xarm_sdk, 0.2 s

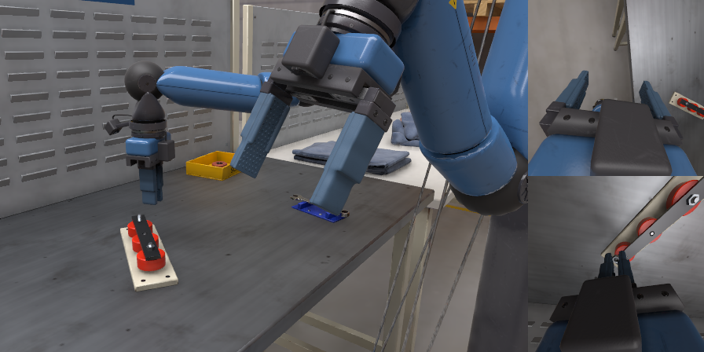R 624 -101 93, -1 0 -100, 35 94 -1, 12. L 444 407 284, 45 24 -86, 53 -85 4, 94. Base. Camera 503 766 391, -11 -95 -28, -99 11 2
right.set_servo_cartesian([624.1, -101.5, 92.7, -179.7, -0.3, 159.2])
right.set_gripper_position(110)
left.set_servo_cartesian([443.8, 407.4, 283.6, 177.4, -30.3, 33.4])
left.set_gripper_position(850)
base.move(0.0, 0.0, 0.0)

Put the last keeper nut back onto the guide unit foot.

right.set_servo_cartesian([646.5, -96.0, 85.3, -180.2, -0.3, 177.7])
right.set_gripper_position(0)
left.set_servo_cartesian([444.0, 407.6, 283.4, 177.4, -30.3, 33.4])
